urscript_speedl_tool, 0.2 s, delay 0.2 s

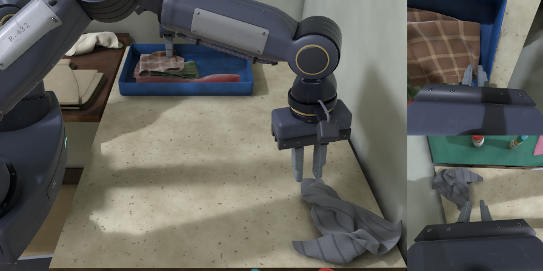R 173 459 529, 10 99 0, -99 10 -12, 22. L -109 579 1258, 0 100 4, 1 -4 100, 11. Base. Camera 611, 0 59 81, 100 0 0

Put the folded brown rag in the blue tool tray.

speedl(in_tool([0.000, 0.000, 0.000, 0.00, 0.00, 0.00]), a=5) # right
rq_move(205) # right
speedl(in_tool([0.000, 0.000, 0.000, 0.00, 0.00, 0.00]), a=5) # left
rq_move(204) # left
set_base([0.000, 0.000, 0.00])
